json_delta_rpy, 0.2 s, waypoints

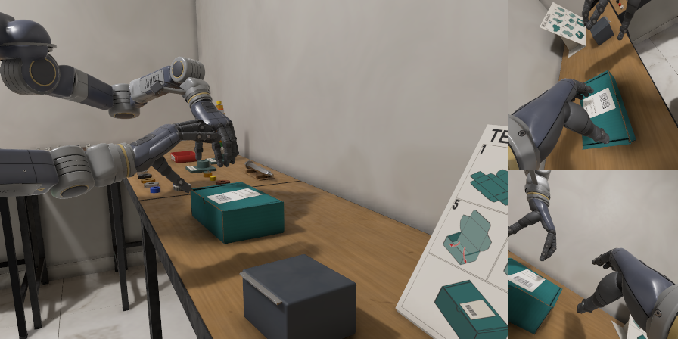R 536 28 950, 63 57 -53, 39 36 85, 92, tips 15 -8 124, 21 97 127, 4 101 125, -12 101 122, -28 100 105. L 506 240 920, -1 1 -100, -72 70 2, 94, tips 15 7 124, 21 -102 125, 4 -102 125, -13 -102 122, -27 -99 105. Base. Camera 767 -769 1095, -15 97 -20, 99 14 -3

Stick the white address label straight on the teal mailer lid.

{"right": {"position": {"x": 0.1, "y": 0.5, "z": -0.3}, "rotation": {"roll": -0.1, "pitch": 0.0, "yaw": 0.0}, "thumb": {"thumb_x": 0.1, "thumb_y": 0.0, "thumb_z": 0.0}, "index": {"index_x": 0.2, "index_y": 3.8, "index_z": -0.9}, "middle": {"middle_x": 0.1, "middle_y": 0.3, "middle_z": -0.3}, "ring": {"ring_x": 0.1, "ring_y": 0.2, "ring_z": 0.0}, "little": {"little_x": -0.2, "little_y": 0.9, "little_z": -0.2}}, "left": {"position": {"x": -27.1, "y": 42.5, "z": 22.3}, "rotation": {"roll": 0.0, "pitch": 0.3, "yaw": -0.1}, "thumb": {"thumb_x": 0.1, "thumb_y": -0.4, "thumb_z": -0.1}, "index": {"index_x": 0.0, "index_y": 0.3, "index_z": 0.2}, "middle": {"middle_x": -0.2, "middle_y": 0.4, "middle_z": 0.3}, "ring": {"ring_x": 0.1, "ring_y": -0.6, "ring_z": -0.1}, "little": {"little_x": -0.5, "little_y": -1.6, "little_z": -0.4}}, "base": {"forward": 0.1, "left": -0.1, "turn_left": 0.0}}
